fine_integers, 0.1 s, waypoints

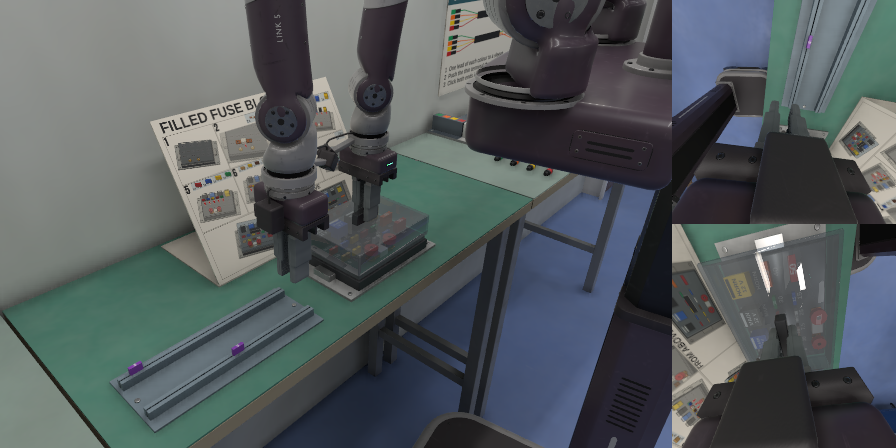R 335 66 96, 0 0 -100, -99 17 0, 13. L 294 332 136, 0 0 -100, 99 -17 0, 16. Base. Camera -96 810 554, 48 -72 -49, -83 -56 1
33488,6620,9648,-20260,24005,10,1338,29419,33163,13569,23958,20251,-16,1581,0,0,0

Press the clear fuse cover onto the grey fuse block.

33428,6627,8780,-20388,23873,-4,0,29380,33190,13567,24020,20215,90,1581,-5,31,1
